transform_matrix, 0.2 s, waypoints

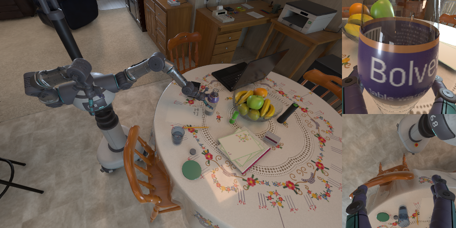R 265 40 267, 0 0 -100, -89 46 0, 83, tips 0 -50 96, 8 49 97, -8 49 97. L 328 625 100, 63 69 -36, 73 -68 -3, 76, tips 0 44 96, 8 -43 97, -8 -44 97. Camera 790 138 764, -56 26 -78, 40 92 2
right matrix: -0.462 -0.887 -0.002 0.265 -0.887 0.462 0.004 0.040 -0.002 0.004 -1.000 0.267; gripper: 0.083; thumb: 0.000 -0.050 0.096; index: 0.008 0.049 0.097; middle: -0.008 0.049 0.097
left matrix: 0.263 0.730 0.631 0.328 0.244 -0.683 0.688 0.625 0.933 -0.027 -0.358 0.100; gripper: 0.076; thumb: 0.000 0.044 0.096; index: 0.008 -0.043 0.097; middle: -0.008 -0.044 0.097

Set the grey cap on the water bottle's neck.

left matrix: 0.263 0.730 0.631 0.326 0.245 -0.683 0.688 0.622 0.933 -0.027 -0.358 0.101; gripper: 0.075; middle: -0.008 -0.043 0.097
